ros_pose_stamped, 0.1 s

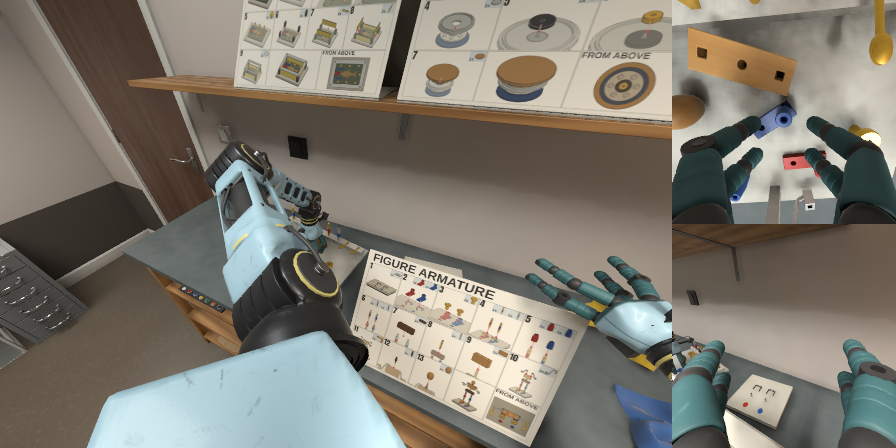R 566 206 337, 26 96 -8, 97 -26 0, 112, tips 19 -66 131, 19 66 131, -19 66 131, -19 -66 131. L 173 688 53, -1 0 -100, 53 -85 0, 43, tips 19 30 131, 19 -30 131, -19 -30 131, -19 30 131. Base. Head 72 38. Camera 79 85 654, 24 75 -62, 95 -30 0
right_pose: {position: {x: 0.5661, y: 0.2055, z: 0.3372}, orientation: {x: -0.583, y: -0.446, z: -0.538, w: 0.414}}
right_gripper: {position: 0.1117}
right_thumb: {thumb_x: 0.0186, thumb_y: -0.0660, thumb_z: 0.1311}
right_index: {index_x: 0.0186, index_y: 0.0659, index_z: 0.1311}
right_middle: {middle_x: -0.0186, middle_y: 0.0658, middle_z: 0.1312}
right_ring: {ring_x: -0.0186, ring_y: -0.0659, ring_z: 0.1311}
left_pose: {position: {x: 0.1735, y: 0.6878, z: 0.0526}, orientation: {x: -0.961, y: -0.277, z: 0.003, w: 0.000}}
left_gripper: {position: 0.0434}
left_thumb: {thumb_x: 0.0186, thumb_y: 0.0295, thumb_z: 0.1314}
left_index: {index_x: 0.0186, index_y: -0.0300, index_z: 0.1309}
left_middle: {middle_x: -0.0186, middle_y: -0.0300, middle_z: 0.1309}
left_ring: {ring_x: -0.0186, ring_y: 0.0300, ring_z: 0.1309}
base: {forward: 0.0000, left: 0.0000, turn_left: 0.000}
head: {pan: 1.264, tilt: 0.668}

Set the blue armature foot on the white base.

right_pose: {position: {x: 0.5662, y: 0.2057, z: 0.3371}, orientation: {x: -0.583, y: -0.446, z: -0.538, w: 0.414}}
right_thumb: {thumb_x: 0.0186, thumb_y: -0.0658, thumb_z: 0.1312}
right_index: {index_x: 0.0186, index_y: 0.0657, index_z: 0.1312}
right_middle: {middle_x: -0.0186, middle_y: 0.0657, middle_z: 0.1312}
right_ring: {ring_x: -0.0186, ring_y: -0.0657, ring_z: 0.1312}
left_pose: {position: {x: 0.1731, y: 0.6884, z: 0.0415}, orientation: {x: -0.961, y: -0.277, z: 0.003, w: 0.001}}
left_gripper: {position: 0.0344}
left_thumb: {thumb_x: 0.0186, thumb_y: 0.0242, thumb_z: 0.1314}
left_index: {index_x: 0.0186, index_y: -0.0251, index_z: 0.1309}
left_middle: {middle_x: -0.0186, middle_y: -0.0251, middle_z: 0.1310}
left_ring: {ring_x: -0.0186, ring_y: 0.0251, ring_z: 0.1309}
base: {forward: 0.0002, left: 0.0000, turn_left: 0.000}
